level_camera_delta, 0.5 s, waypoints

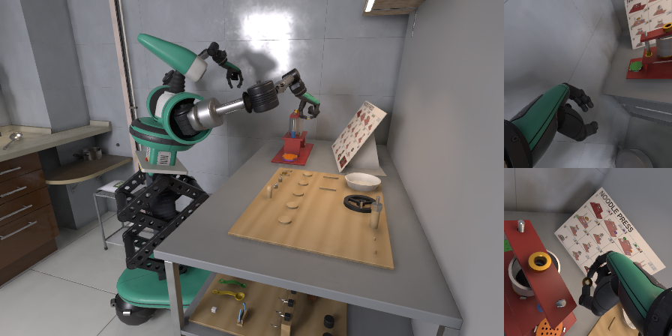R 270 251 1336, 0 100 0, 98 0 21, 7, tips 18 30 107, 19 61 108, 7 45 65, -10 42 58, -22 41 52. L -95 118 1650, 5 100 3, -89 6 -45, 28, tips 16 -25 124, 24 -68 126, 6 -68 125, -10 -40 66, -22 -39 59. Base. Camera 447, 0 35 94, 100 0 0

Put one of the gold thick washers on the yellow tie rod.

R479386619500500499493t500502498i501495497m500500500r500500500l501500500 L500500500500500500499t500500500i500500500m500500500r500500500l500500500 B500500500
